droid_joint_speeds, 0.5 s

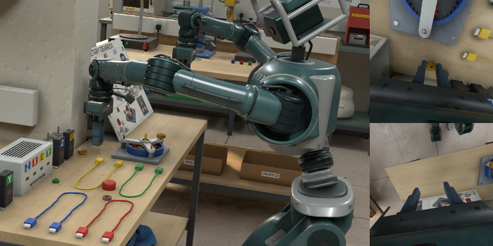R joints 119 56 -96 113 -68 101 -123, 386 -237 173, 0 0 -100, -1 100 0, 60. L joints 103 15 -110 65 -72 81 -133, 567 87 36, 0 1 -100, 0 100 1, 25. Torso joints 311. Base. Camera 38 1747 574, 16 -95 -26, -98 -19 9

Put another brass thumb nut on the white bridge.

[0.00, 0.00, 0.00, 0.00, 0.00, 0.00, 0.00, 0.46, 0.26, -0.01, -0.06, 0.00, 0.23, 0.13, 1.22, 1.00, -0.001, 0.000, 0.000, 0.000]
